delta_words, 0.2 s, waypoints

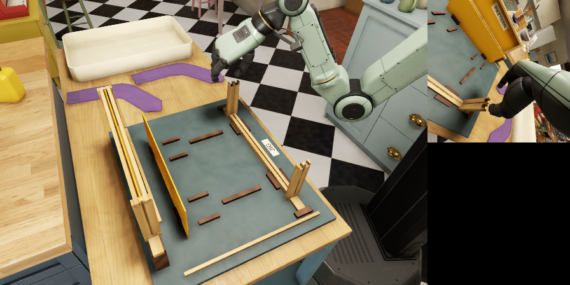R 42 474 714, -16 93 32, -91 -2 -41, 32, tips 20 21 148, 20 91 150, 8 52 89, -14 48 80. Base. Camera 658, 0 73 69, 100 -1 0

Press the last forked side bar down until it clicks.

R left 6 down 1 near 1 tipnear 7 tipright 4 close 1t500499500i500500500m500500500r500500500 B500500500
